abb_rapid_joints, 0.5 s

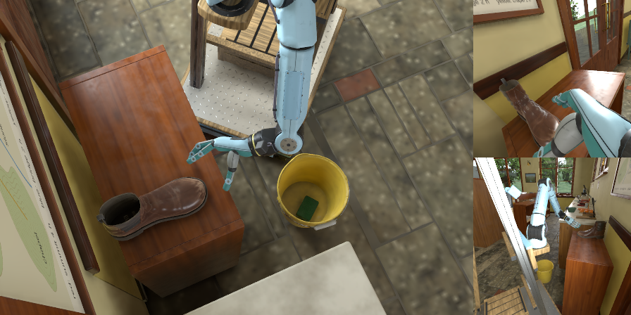R joints -52 36 -18 111 117 -65 27, 780 93 962, 79 -26 -56, -29 -96 4, 96, tips 15 -13 123, 21 105 125, 4 107 125, -12 107 121, -28 104 102. Torso joints 567. Camera 1162 286 2402, -30 -9 -95, -36 93 2
MoveAbsJ [-52.1,36.3,-18.3,111.4,117.3,-65.2,26.9], vmax, fine, tool0;
g_MoveTo 96.0;
Set_thumb [15.1,-12.5,122.5];
Set_index [20.9,104.6,124.6];
Set_middle [3.6,106.8,125.0];
Set_ring [-12.2,106.6,121.4];
Set_little [-28.5,103.9,102.2];
Set_torso [567.5];

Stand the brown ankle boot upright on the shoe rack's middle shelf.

MoveAbsJ [-42.3,45.6,-23.4,94.4,123.9,-70.0,25.1], vmax, fine, tool0;
Set_thumb [15.1,-12.6,122.5];
Set_index [20.9,106.2,123.9];
Set_middle [3.6,106.2,124.9];
Set_little [-28.4,104.0,102.1];
